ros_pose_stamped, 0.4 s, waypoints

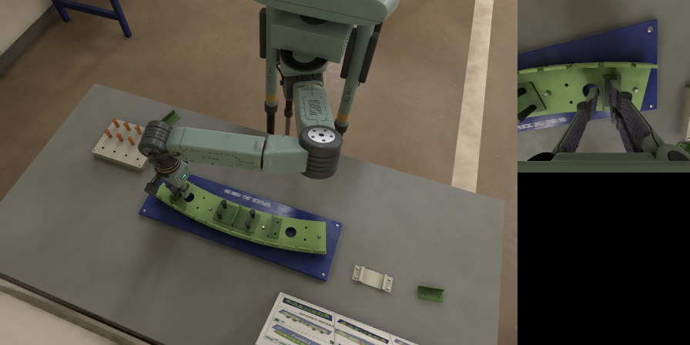R 640 -219 917, 0 0 -100, -22 -98 0, 18. Base. Camera 985 176 1823, -45 -20 -87, -36 93 -3
pose: {position: {x: 0.6404, y: -0.2191, z: 0.9167}, orientation: {x: -0.994, y: 0.108, z: -0.001, w: 0.002}}
gripper: {position: 0.0180}
base: {forward: 0.0000, left: 0.0000, turn_left: 0.000}

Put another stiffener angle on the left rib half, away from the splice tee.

pose: {position: {x: 0.6320, y: -0.2244, z: 0.9435}, orientation: {x: -0.994, y: 0.108, z: -0.001, w: 0.002}}
base: {forward: -0.0001, left: 0.0000, turn_left: 0.000}
